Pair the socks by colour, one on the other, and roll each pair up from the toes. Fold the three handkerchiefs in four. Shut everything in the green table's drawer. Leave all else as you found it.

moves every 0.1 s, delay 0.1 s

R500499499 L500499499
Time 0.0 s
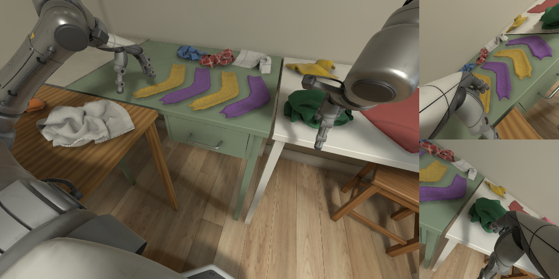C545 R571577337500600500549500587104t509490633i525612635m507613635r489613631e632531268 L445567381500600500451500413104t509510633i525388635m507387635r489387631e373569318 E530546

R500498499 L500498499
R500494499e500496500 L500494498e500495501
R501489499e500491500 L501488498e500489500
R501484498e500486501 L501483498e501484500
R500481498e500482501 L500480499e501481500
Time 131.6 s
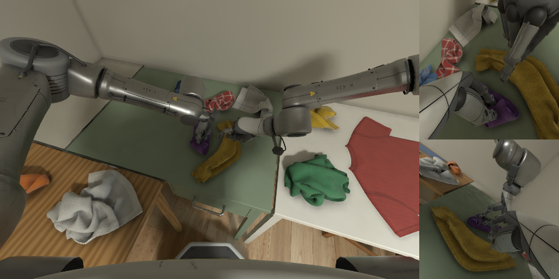C553 R525638351478597511414476545000t527586602i531619631m505543570r489541564e619537316 L491645359475589462452454425004t516464636i525444636m507443637r489446631e413552333 E500553

Lt503478493i497511496m499508496
Lt505464485i495518492m499512494
Lt506456478i494523488m499514492
Lt506457478m499515492
Lt506457478i493522489
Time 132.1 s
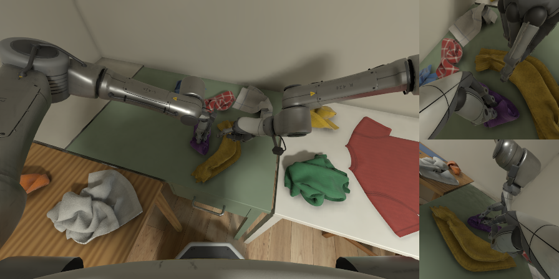C553 R525638351478597511414476545000t527586602i531619631m505543570r489541564e619537316 L491645359475589462452454425001t516462635i526446636m510443637r489448631e413552333 E500553

R500498500 L500495500500499500500t506457478
R502497502 L500491500t506457478
R504496503 L500488500501498500500t506457478i493523488m496516492
R504495504 L500488500t506457478
R504495504 L500487501500498500500t506457478
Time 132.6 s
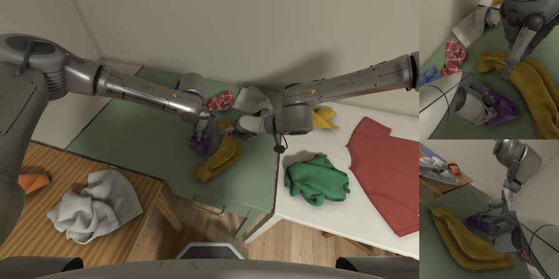C553 R527636353478597511414476545000t527586602i531619631m505543570r489541564e619534317 L492641360476589462454455424000t517461635i526446636m502446636r489450631e413550333 E500553

R505495505 L500487501t506458479
R505494505 L501487502498498501500t506458478m504513493
R505494505 L502487502497498501500t506458478
R505495504 L502487503497498502500t506458478
R504495504 L502487504497498502500t506458479
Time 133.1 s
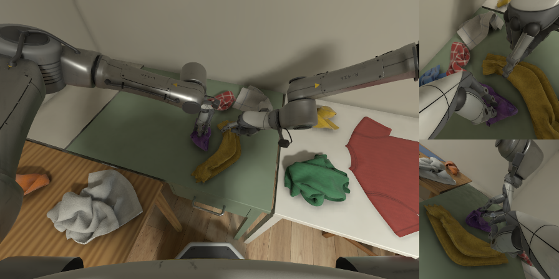C553 R530634356478597511414476545000t527586602i531619631m505543570r489541564e617529317 L492634361476587458457451424000t517460635i526446636m502446636r489450631e414545334 E500553

R503496503 L503487505497498502500t506458479
R503496503 L503488505497498502500t506458479
L502491503498498501500t506458478
Lt506458478
Lt506458478
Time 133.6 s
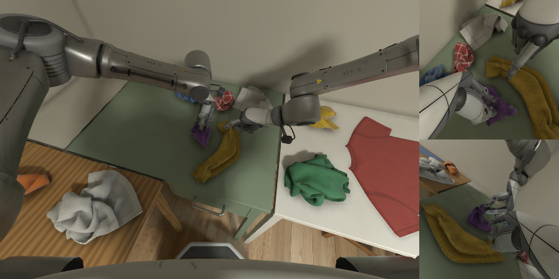C553 R531633357478597511414476545000t527586602i531619631m505543570r489541564e616526317 L494629363476585453461447424000t517460635i526445636m502446636r489450631e417543335 E500553

Lt506458478
Lt506458478
L500499499t506458478
Lt506458478
Lt506458478
Lt506458478
Lt506458478
Lt506458478
R499499498 L498499497501501499500t506458478
R497500495501501500500 L493496491506503497500t506458478e486497496
R495500493 L488494485511505494500t506458478e472494491
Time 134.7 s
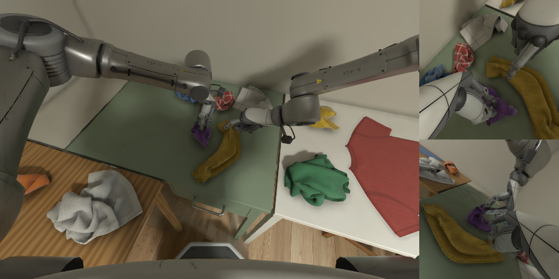C553 R531633357478597511414476545000t527586602i531619631m505543570r489541564e617527316 L494629363476586455460449424000t517460635i526445636m502446636r489450631e415542334 E500553

R495501490500502500500 L486494482513506492500t506459478
R493501488500503500500 L486495482513506491500t506459478
R493502488500503500500 L486497482513506491500t506459478
R493502487500503500500 L487499483512506491500t506459478i492524488
R493502487500503500500 L487501484511506492500t506459478
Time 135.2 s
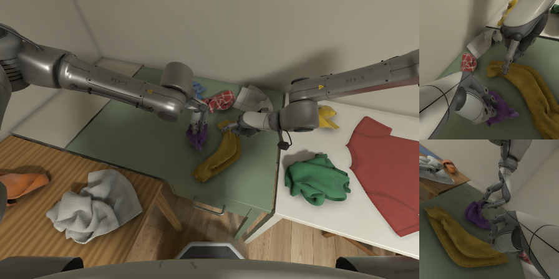C553 R528633352479597512416476548000t527586602i531619631m505543570r489541564e623536313 L487627355486597480445475420000t517459635i527445636m502446636r489450631e395544326 E500553

R493502486500503500500 L487503484510505492500t506459479
R492502485500503500500 L487506485510505492500t505460479
R491502485500503500500 L487508485510504491500t505460479
R491503485500504500500 L487510486510504491500t505460479
R492503485501504501500 L488512486509505492500t505460479
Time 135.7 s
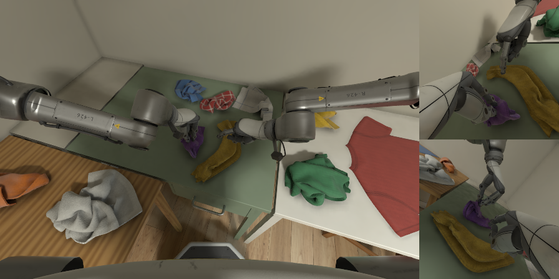C553 R524634345480597513419476553000t527586602i531619631m505543570r489541564e628548309 L481629348500600499436500423000t517459635i526444636m502446636r489450631e378557313 E500553

R493502485501503501500 L488513487510505492500t505460479
R493502486500503500500 L488512487510504491500t505460479
R492502486500503500500 L487512487509504491500t505460479
R492502487500503500500 L487513487509504491500t505460479
R493502488500503500500 L488515488509503491500t505460479
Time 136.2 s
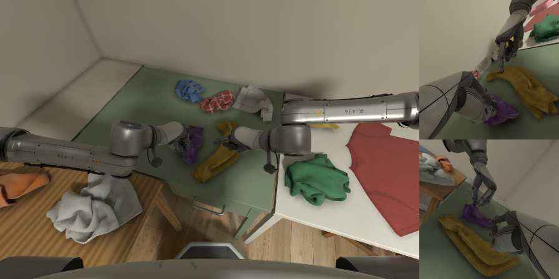C553 R520636338481597514422476558000t527586602i531619631m505543570r489541564e629559307 L476635342516597516432523430000t517458635i526444636m502446636r489450631e366572295 E500553

R494501489 L488516489509503491500t505460479
R496501491501502500500 L489516489509503491500t505461479
R497501492501502500500 L490515490508503492500t505461479e492531457
L493511494505501495500t505461479e496520472
R499499498 L497505498t505461479
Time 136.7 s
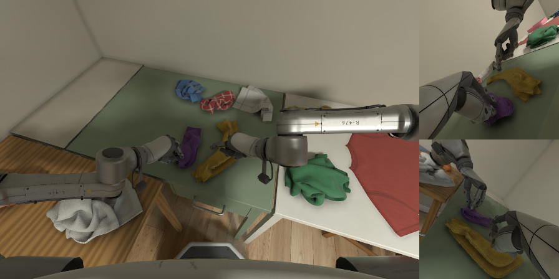C553 R518637334481597516425476561000t527586602i531619631m505543570r489541564e629564306 L471642337531590529433543439000t517458635i527444636m502446636r489450631e360587275 E500553

Lt505461479
Lt505461479
Lt505461479
Lt505461479
R501499498 Lt505461479
Lt505461479
